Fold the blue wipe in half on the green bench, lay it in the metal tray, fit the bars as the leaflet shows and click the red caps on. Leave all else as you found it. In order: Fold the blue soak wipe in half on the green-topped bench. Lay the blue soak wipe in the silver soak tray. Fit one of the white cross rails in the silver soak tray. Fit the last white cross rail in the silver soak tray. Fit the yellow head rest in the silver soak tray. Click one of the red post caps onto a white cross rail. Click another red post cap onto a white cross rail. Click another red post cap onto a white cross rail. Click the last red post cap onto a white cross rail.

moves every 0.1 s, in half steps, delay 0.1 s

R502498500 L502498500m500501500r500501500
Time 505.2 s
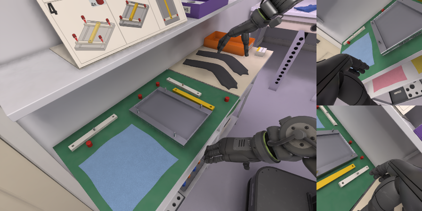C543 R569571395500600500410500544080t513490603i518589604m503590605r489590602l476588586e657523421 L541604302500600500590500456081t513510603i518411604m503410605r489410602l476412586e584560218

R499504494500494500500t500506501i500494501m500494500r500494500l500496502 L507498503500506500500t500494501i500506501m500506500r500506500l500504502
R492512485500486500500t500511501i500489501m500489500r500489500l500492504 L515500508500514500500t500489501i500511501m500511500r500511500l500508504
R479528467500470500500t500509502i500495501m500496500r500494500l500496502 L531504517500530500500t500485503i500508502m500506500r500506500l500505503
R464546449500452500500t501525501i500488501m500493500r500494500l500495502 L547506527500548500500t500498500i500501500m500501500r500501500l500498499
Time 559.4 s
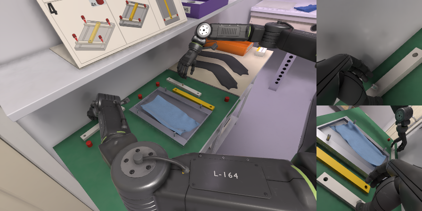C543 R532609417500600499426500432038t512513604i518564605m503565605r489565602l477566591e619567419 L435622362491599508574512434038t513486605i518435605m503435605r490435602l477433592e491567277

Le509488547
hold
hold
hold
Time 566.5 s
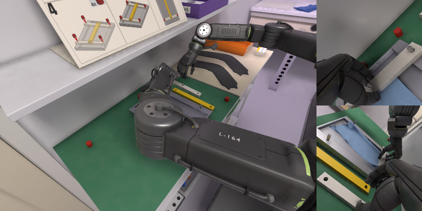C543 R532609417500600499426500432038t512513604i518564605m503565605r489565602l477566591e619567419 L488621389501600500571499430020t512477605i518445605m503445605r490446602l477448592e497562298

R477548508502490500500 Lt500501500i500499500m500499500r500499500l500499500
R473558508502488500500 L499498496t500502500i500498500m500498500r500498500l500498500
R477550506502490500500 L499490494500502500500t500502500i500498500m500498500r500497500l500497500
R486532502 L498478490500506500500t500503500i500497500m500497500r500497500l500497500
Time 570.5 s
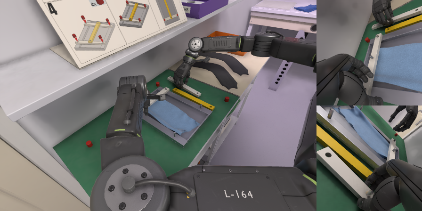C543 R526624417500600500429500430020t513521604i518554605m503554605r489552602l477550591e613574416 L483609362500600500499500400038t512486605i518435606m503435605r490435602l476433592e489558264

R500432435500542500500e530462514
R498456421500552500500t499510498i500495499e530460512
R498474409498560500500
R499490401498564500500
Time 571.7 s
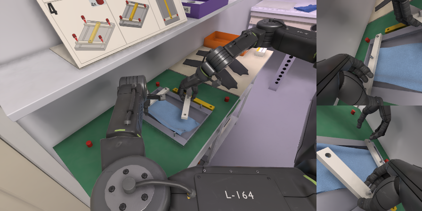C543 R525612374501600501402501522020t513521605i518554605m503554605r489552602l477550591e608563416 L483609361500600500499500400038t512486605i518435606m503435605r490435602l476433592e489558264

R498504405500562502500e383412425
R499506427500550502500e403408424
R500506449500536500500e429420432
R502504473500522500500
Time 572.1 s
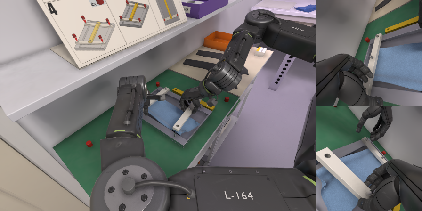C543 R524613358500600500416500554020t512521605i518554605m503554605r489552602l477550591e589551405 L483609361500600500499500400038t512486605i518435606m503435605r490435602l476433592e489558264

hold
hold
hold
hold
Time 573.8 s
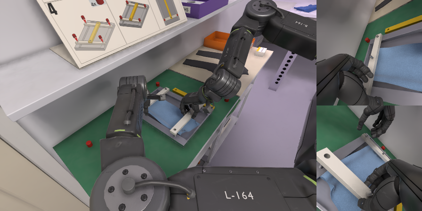C543 R524615356502600500421501561020t512521605i518554605m503554605r490552602l477550591e584543399 L483609361500600500499500400038t512486605i518435606m503435605r490435602l476433592e489558264

R502510500e495486491
R502512500e495486491
R502512500e495490491
R502512502
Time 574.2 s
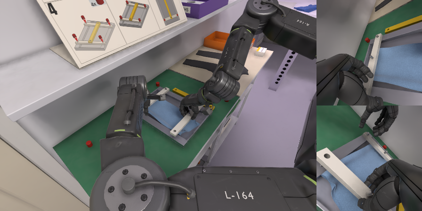C543 R524617356502600500421501561020t512521605i518554605m503554605r490552602l477550591e583541397 L483609361500600500499500400038t512486605i518435606m503435605r490435602l476433592e489558264

R502512502
R502512502
R502514500
R502512500
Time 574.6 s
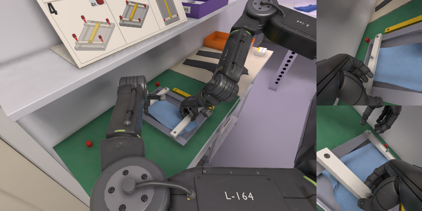C543 R524619356502600500421501561020t512521605i518554605m503554605r490552602l477550591e582541396 L483609361500600500499500400038t512486605i518435606m503435605r490435602l476433592e489558264

R502514500
R502512500
R502510500
hold
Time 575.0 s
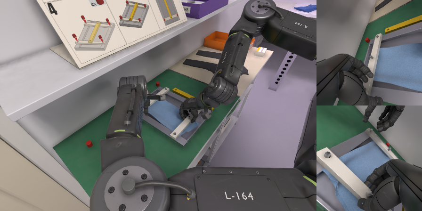C543 R524621356502600500421502561020t512521605i518554605m503554605r490552602l477550591e582543396 L483609361500600500499500400038t512486605i518435606m503435605r490435602l476433592e489558264

R502498500
Rt500510498i499497500m501499500
hold
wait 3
Rt500508498r500498499
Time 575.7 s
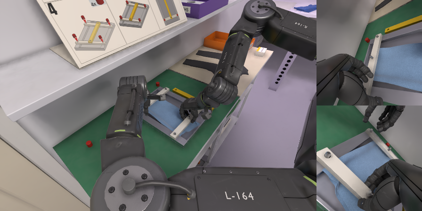C543 R524621356502600500421501561021t512520605i517554606m504554606r489552603l477550591e582543396 L483609361500600500499500400038t512486605i518435606m503435605r490435602l476433592e489558264

R502500502t500503500i500499500m500499500r500499500
Rt500499500i500501500m500501500r500501500
Rt500499500l500502500
Rt500498500i500502500m500503500r500502500l500503500
Rt500498500i500503500m500503500r500503500l500503500
Rt500495500i500506500m500507500r500507500l500506500
Rt500494500i500508500m500508500r500510500l500513500
Rt500497500l500511500
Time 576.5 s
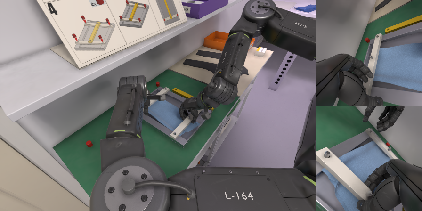C543 R524621356502600500421501561028t512517605i517558606m504558606r489556603l477554591e582543396 L483609361500600500499500400038t512486605i518435606m503435605r490435602l476433592e489558264

Rl500508500
Rt500501500
Ri500500499
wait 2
R504498499m500499499
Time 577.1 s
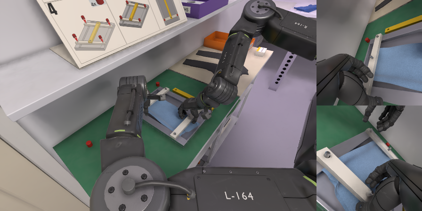C543 R524621356502600500421501561037t512515605i517564605m504564606r489564603l476565592e582543396 L483609361500600500499500400038t512486605i518435606m503435605r490435602l476433592e489558264

R506494501500498500500
R511488504500494500500
R523478519500482500500
R540472534500466500500
R558470550500452500500 L511500504500504500500
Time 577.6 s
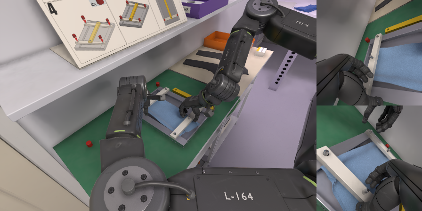C543 R526619357502600500417501556036t512515605i517564605m504563605r489564603l476565592e584542398 L483609361500600500499500400038t512486605i518435606m503435605r490435602l476433592e489558264

R572472562500440500500e624472572 L522502513500508500500
R579478567500434500500e642474569 L547506529500520500500
R581480568498432500500 L574510545500530500500
R583484568498430500500e660496552 L596514560500540500500
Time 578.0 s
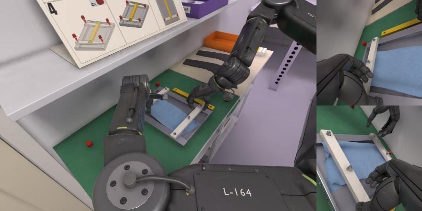C543 R537615367502600501403501526036t512515605i517564605m504563605r489564603l476565592e602537409 L487610364500600500493500400038t512486605i518435606m503435605r490435602l476433592e489559266

R584486570498430500500e662512542 L612516568500546500500
R584488570498430500500e656522529 L616518571500550500500
R582488570498430500500e646530516 L620520573500552500500
R579488569498432500500e635544508 L620518573502552500500
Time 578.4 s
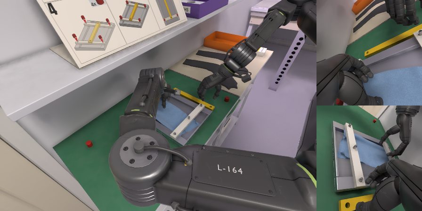C543 R550613379502600501401502486036t512515605i517564605m504563605r489564603l476565592e629538417 L505613375500600499467499406038t512486605i518435606m503435605r490435602l476433592e491561278

R577486569500432502500e622562502 L620518573502552500500
R577486569498430500500e607570498 L618520571502550500500
R579488569498430500500 L614522569500548500500
R579488565498430498500 L596524558500540500500
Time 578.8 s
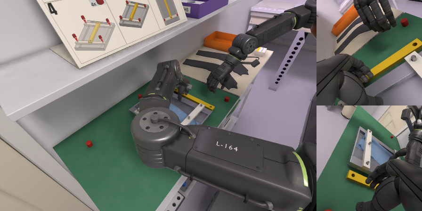C543 R563611391500600502414501450036t512515605i517564605m504563605r489564603l476565592e650546418 L524616388500600499441500419038t512486605i518435606m503435605r490435602l476433592e496565295

R576488561498434500500 L573524543502530500500
R562488549498446498500 L544522524502518500500
R544490536498460498500 L522514509502510500500
R525494518498476498500 L508508501
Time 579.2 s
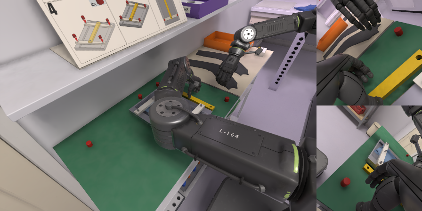C543 R575610401499600501436500423036t512515605i517564605m504563605r489564603l476565592e660553416 L536620395500600499428499430038t512486605i518435606m503435605r490435602l476433592e504570308

hold
R504498501500494498500 L500500498
hold
hold
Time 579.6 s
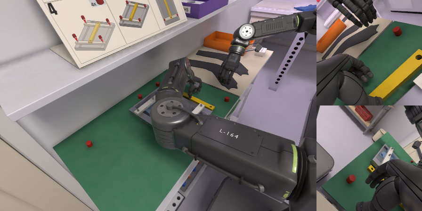C543 R577609403499600500442500418036t512515605i517564605m504563605r489564603l476565592e661554416 L536621395500600500427500431038t512486605i518435606m503435605r490435602l476433592e504571309

hold
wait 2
R499498494 L497498496
hold
hold
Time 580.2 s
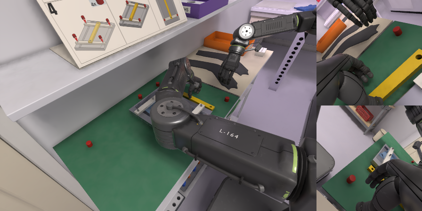C543 R577609403500600500443500418036t512515605i517564605m504563605r489564603l476565592e661554416 L536621395500600500428500431038t512486605i518435606m503435605r490435602l476433592e504571308

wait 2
L502502498
L502508498
L501516496500498500500
L501524496
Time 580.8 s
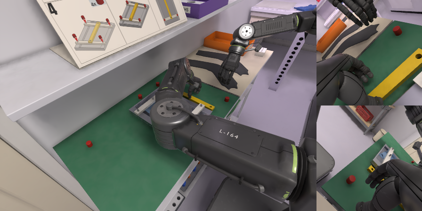C543 R577609402500600500443500418036t512515605i517564605m504563605r489564603l476565592e660554416 L536622395500600500428500431038t512486605i518435606m503435605r490435602l476433592e504571308

L501526496e502506500
L502522498e504510501
L500514498e502502500
Le502502500
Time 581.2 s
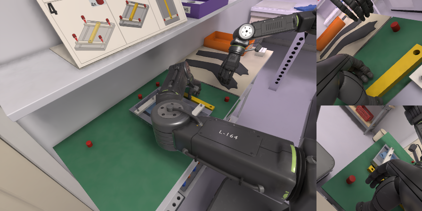C543 R577609402500600500443500418036t512515605i517564605m504563605r489564603l476565592e660554416 L536626395500600500428500430038t512486605i518435606m503435605r490435602l476433592e505573308

hold
hold
Lt500495500i500504500m501503500r500503500l500502500
Lt500493500i500506500m501506500r500505500l500504500
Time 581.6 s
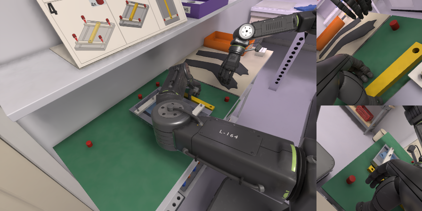C543 R577609402500600500443500418036t512515605i517564605m504563605r489564603l476565592e660554416 L536627395500600500428500430038t513486605i518436606m503435605r490435602l476433592e505573308

Lt500493500i500506500l500504500
Lt500498500i500506500m500506500r500505500l501505500
Li500507500m500506500r499505500l501505500
Li500506500m500506500r499505500l500505500
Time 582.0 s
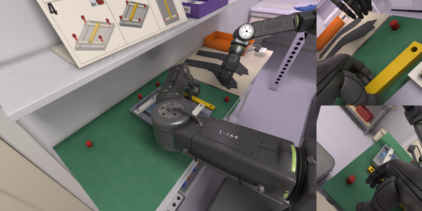C543 R577609402500600500443500418036t512515605i517564605m504563605r489564603l476565592e660554416 L536627395500600500428500430026t513481605i518443606m504442606r490441602l477438592e505573308

Li500507500m500506500r500505500l500505500
Lt500500499i500502499m500506499r500505500l500505500
Lm500506499r500505500l500505500
Lt500492498i499504498m500501499r500508500l500509500
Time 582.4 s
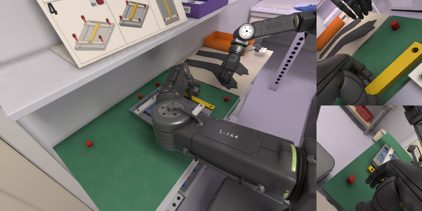C543 R577609402500600500443500418036t512515605i517564605m504563605r489564603l476565592e660554416 L536627395500600500428500430022t512483605i518447606m504449606r489447602l477445592e505573309

Lt501486497i499506498
hold
Lm500501499
Li500506499m500502499r501504498
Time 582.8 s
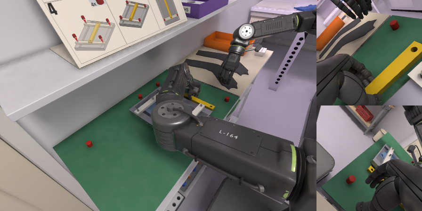C543 R577609402500600500443500418036t512515605i517564605m504563605r489564603l476565592e660554416 L536627395500600500428500430020t513481604i517448605m504448605r489450603l477452592e505573308

hold
Lt500488498
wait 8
Lm500501500r500503499
hold
hold
L502492498
L502482498
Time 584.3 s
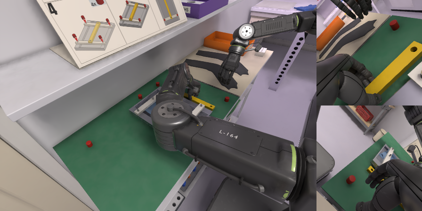C543 R577609402500600500443500418036t512515605i517564605m504563605r489564603l476565592e660554416 L536627395500600500428500430020t513481605i518448605m504448605r489451603l477453592e505573308

L500460498
L497442496502500500500
L491430491
L479430481
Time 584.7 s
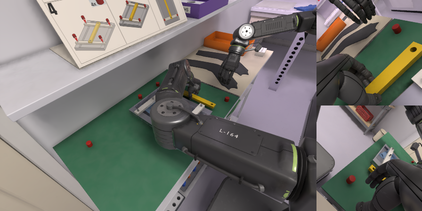C543 R577609403500600500443500418036t512515605i517564605m504563605r489564603l476565592e660554416 L536622395500600500428500430020t513481605i518448606m504448605r489450603l477453592e504570308

L458446462
L431462444500498500500
L410482427e458490425
Re496494501 L398492418500496500500
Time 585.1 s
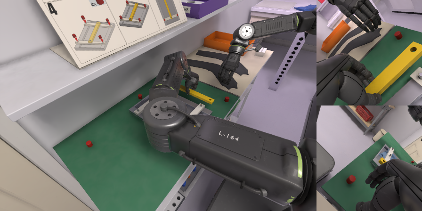C543 R577609403500600500443500418036t512515605i517564605m504563605r489564603l476565592e660554416 L530613391500600501428500430020t513481605i518448606m504448605r489450603l477453592e500566303

L396498415
L403498420500496500500
L423502435t499489498i500507498m500501500r501504498
L447502456
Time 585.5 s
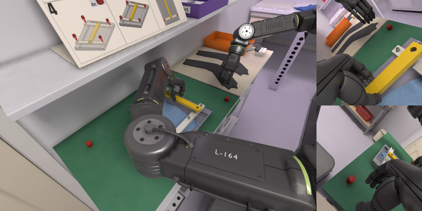C543 R577609402500600500443500418036t512515605i517564605m504563605r489564603l476565592e660553416 L513612378500600501430501429020t513481605i518448606m504448605r489450603l477453592e493565288

L472504474
hold
Lr500502499
hold
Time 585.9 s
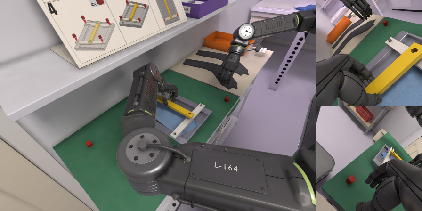C543 R577609402500600500443500418036t512515605i517564605m504563605r489564603l476565592e660553416 L507612372500600501430501428020t513481605i518448606m504448606r490451602l477453592e492566283

hold
L502498498498500500500
L502502500498502498500
L504504501495504497500
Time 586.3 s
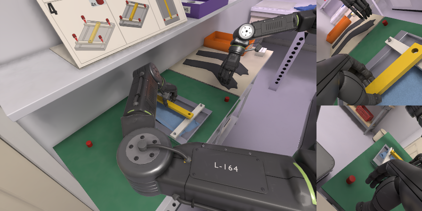C543 R577609402500600500443500418036t512515605i517564605m504563605r489564603l476565592e660553416 L506612372500600501430500428020t513481605i518448606m504448606r489450602l477453592e492566283

L504506501495506495500
L504508501
L504508499497504496500
L502510500
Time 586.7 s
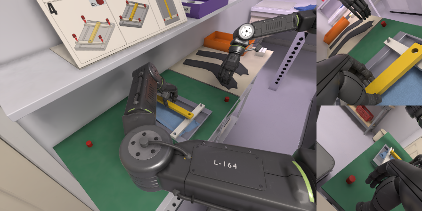C543 R577609402500600500443500418036t512515605i517564605m504563605r489564603l476565592e660553416 L507614373502600498428500430020t513481605i518448606m504448606r489450602l477453592e493567285

L502510498
L502510498
L502510498
L500510498
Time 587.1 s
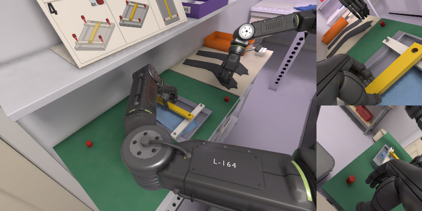C543 R577609402500600500443500418036t512515605i517564605m504563605r489564603l476565592e660553416 L507615373503600497428500431020t513481605i518448606m504448606r489450602l477453592e493568286

L500510498
L500510498
L502510498
L502510498
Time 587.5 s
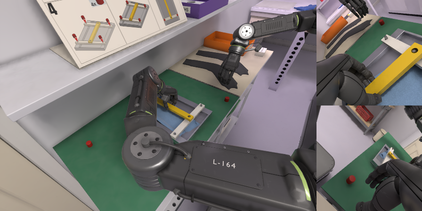C543 R577609402500600500443500418036t512515605i517564605m504563605r489564603l476565592e660553416 L507617373503600497428500431020t513481605i518448606m504448606r489450602l477453592e493569286

hold
hold
L500498498
hold
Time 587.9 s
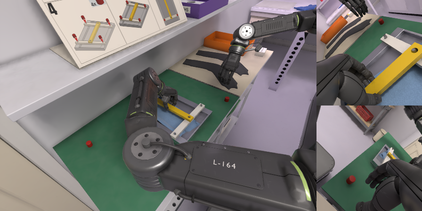C543 R577609402500600500443500418036t512515605i517564605m504563605r489564603l476565592e660553416 L507618373503600497428500431020t513481605i518448606m504448606r489450602l477453592e493570286

hold
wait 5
R500508486 Lt499490498i500506498m500499500r500502499
R498520472 L501500496t500496499i500502499m500499500r500501500
R494540448 Lt500501500i500499500r500499500
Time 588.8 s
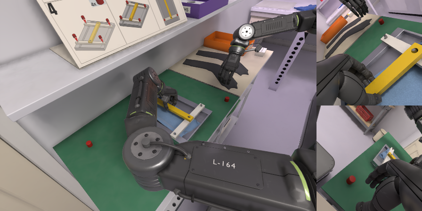C543 R577610402500600500443500418036t512515605i517564605m504563605r489564603l476565592e660553416 L507618373503600497428500431020t513481605i518448606m504448606r489450602l477453592e493570286

R492554432 Li500499500r500499500l500499500
R494554432 L498494498500498500500t500502500i500498500m500498500r500498500l500497500
R493542444 L494488503500494500500t500502500i500498500m500497500r500497500l500496500
R497524464 L480478515502482502500t500504500i500495500m500495500r500495500l500494500
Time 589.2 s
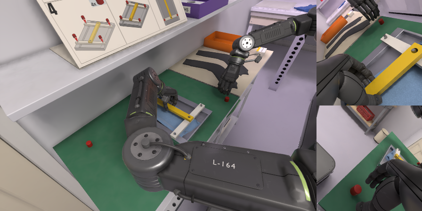C543 R575618392500600500443500418036t512515605i517564605m504563605r489564603l476565592e658554417 L507618373503600497428500430024t513483605i518446606m504446606r489448602l477451592e493570286

R499512480 L464472528502468502500t500506500i500490500m500490500r500490500l500489500
L446472543502452502500t500503500r500490500l500490500
L433474551502442502500t500500499l500490500
L426480558503436504500l500493500
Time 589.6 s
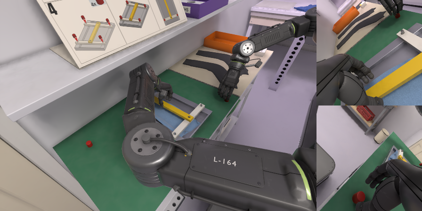C543 R575621389500600500443500418036t512515605i517564605m504563605r489564603l476565592e656555417 L501614378503600498443500418038t512487605i518437606m503437606r489438603l477440592e493568287

L424486558503434504500t500498500e511478535
R502498498500502500500 L424494560503432504500t500499500e515478546
L426504558501434504500
L428516556501436504500i500501500
